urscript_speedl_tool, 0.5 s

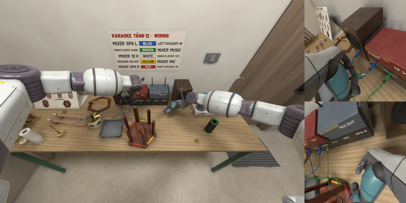R 92 638 513, -82 40 -42, -1 71 70, 15, tips 24 33 133, 26 83 135, 9 54 93. L -165 591 582, 18 98 4, 92 -15 -37, 0, tips 25 -44 132, 27 -69 135, 9 -55 80. Base. Head 0 45. Camera 743, 0 71 71, 100 0 0

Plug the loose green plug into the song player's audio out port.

speedl(in_tool([-0.001, 0.001, 0.001, 0.00, 0.00, 0.00]), a=5) # right
rq_move(224) # right
set_thumb([0.000, 0.000, 0.000]) # right
set_index([0.000, 0.000, 0.000]) # right
set_middle([0.000, 0.000, 0.000]) # right
speedl(in_tool([-0.026, -0.014, 0.053, -0.10, 0.08, -0.54]), a=5) # left
rq_move(255) # left
set_thumb([0.000, 0.000, 0.000]) # left
set_index([0.000, 0.000, 0.000]) # left
set_middle([0.000, 0.000, 0.000]) # left
set_base([0.000, 0.000, 0.000])
set_head([0.00, 0.00])
